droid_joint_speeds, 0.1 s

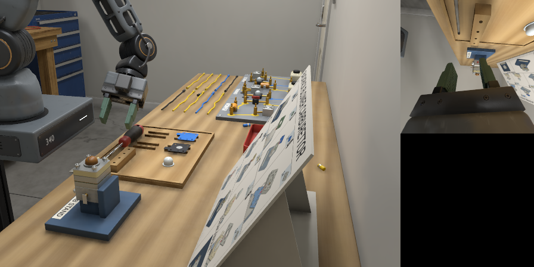R joints -14 19 134 -50 57 -47, 358 -49 931, -7 -68 -73, 97 11 -19, 48. Torso joints 504. Base. Camera 707 -832 1221, -18 92 -36, 98 20 1

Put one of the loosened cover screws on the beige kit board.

[1.28, -0.41, -0.09, 0.69, -0.83, -2.31, 0.49, 0.000, 0.000, 0.000, 0.00]
